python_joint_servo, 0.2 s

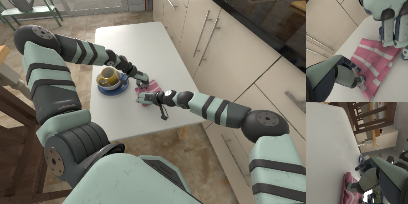R joints 91 -10 67 80 10 -7 -118, 382 279 576, 25 41 -88, -48 84 26, 27, tips 13 12 105, 13 67 106, 5 36 62, -8 34 55. L joints 138 57 7 101 7 -25 -89, 471 336 571, -5 -6 -100, -69 73 0, 8, tips 13 -25 104, 13 -54 105, 5 -36 61, -8 -34 55. Torso joints 407. Camera 112 40 1127, 46 29 -84, 54 -84 0
right.servo_j([1.587, -0.166, 1.173, 1.401, 0.177, -0.127, -2.061])
right.gripper.move(0.027)
right.move_thumb(0.013, 0.012, 0.105)
right.move_index(0.013, 0.067, 0.106)
right.move_middle(0.005, 0.036, 0.062)
right.move_ring(-0.008, 0.034, 0.055)
left.servo_j([2.402, 0.999, 0.117, 1.761, 0.129, -0.436, -1.549])
left.gripper.move(0.008)
left.move_thumb(0.013, -0.025, 0.104)
left.move_index(0.013, -0.054, 0.105)
left.move_middle(0.005, -0.036, 0.061)
left.move_ring(-0.008, -0.034, 0.055)
torso.move(0.407)

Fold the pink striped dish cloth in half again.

right.move_ring(-0.008, 0.033, 0.055)
left.servo_j([2.415, 0.936, 0.135, 1.723, 0.170, -0.509, -1.500])
left.gripper.move(0.014)
left.move_thumb(0.012, -0.022, 0.104)
left.move_index(0.013, -0.057, 0.105)
left.move_middle(0.005, -0.036, 0.062)
